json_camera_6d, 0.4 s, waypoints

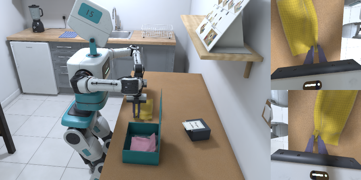R 7 178 1497, -1 89 46, 100 3 -5, 17. L 20 73 1695, -1 88 47, -100 -4 5, 17. Base. Camera 1673, 0 -88 -47
{"right": {"position": [0.007, 0.178, 1.497], "rotation": [0.059, -0.464, 0.884, 0.998, 0.032, -0.050], "gripper": 0.017}, "left": {"position": [0.020, 0.073, 1.695], "rotation": [-0.064, 0.468, -0.882, -0.998, -0.038, 0.053], "gripper": 0.017}, "base": [0.000, 0.000, 0.000]}

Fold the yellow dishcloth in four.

{"right": {"position": [0.007, 0.177, 1.497], "rotation": [0.059, -0.464, 0.884, 0.998, 0.032, -0.050], "gripper": 0.012}, "left": {"position": [0.020, 0.072, 1.695], "rotation": [-0.064, 0.467, -0.882, -0.998, -0.037, 0.053], "gripper": 0.008}, "base": [0.000, 0.000, 0.000]}
